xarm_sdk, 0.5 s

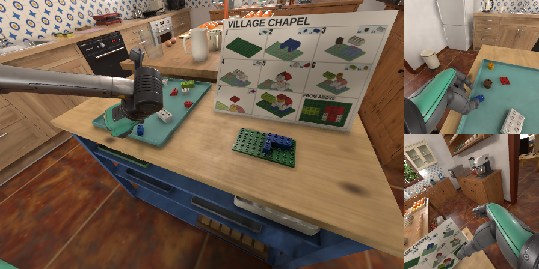R 467 -318 425, 72 43 -54, 50 -86 -1, 96, tips 15 -12 123, 21 106 124, 4 106 125, -13 107 122, -28 104 102. L 507 345 67, 52 26 -81, 44 -90 -1, 15, tips 15 -25 124, 16 -68 126, 6 -44 74, -10 -40 66, -22 -39 59. Base. Head 16 26. Camera 229 25 336, 68 25 -69, 26 -96 -9
right.set_servo_cartesian([466.7, -317.7, 424.5, -178.8, -57.3, 29.1])
right.set_gripper_position(850)
right.move_thumb(14.9, -12.0, 123.1)
right.move_index(21.1, 105.6, 124.2)
right.move_middle(3.9, 106.3, 125.3)
right.move_ring(-12.5, 106.7, 121.6)
right.move_little(-28.1, 104.4, 102.2)
left.set_servo_cartesian([507.1, 345.1, 66.8, -179.3, -35.7, 25.8])
left.set_gripper_position(137)
left.move_thumb(15.2, -25.3, 124.0)
left.move_index(15.5, -68.0, 125.6)
left.move_middle(6.3, -43.6, 74.3)
left.move_ring(-10.0, -39.8, 66.2)
left.move_little(-21.7, -39.2, 59.2)
base.move(0.0, 0.0, 0.0)
head.move(15.9, 25.9)

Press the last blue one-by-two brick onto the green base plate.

right.set_servo_cartesian([466.4, -317.6, 424.6, -178.8, -57.3, 29.1])
left.set_servo_cartesian([517.4, 348.8, 50.8, -179.3, -35.7, 26.3])
left.set_gripper_position(135)
left.move_thumb(15.4, -25.7, 124.1)
left.move_index(15.4, -68.2, 125.6)
left.move_middle(6.3, -43.8, 74.1)
left.move_ring(-10.2, -40.0, 65.7)
left.move_little(-21.5, -39.2, 59.2)
base.move(0.0, -0.1, 0.0)
head.move(15.8, 26.0)
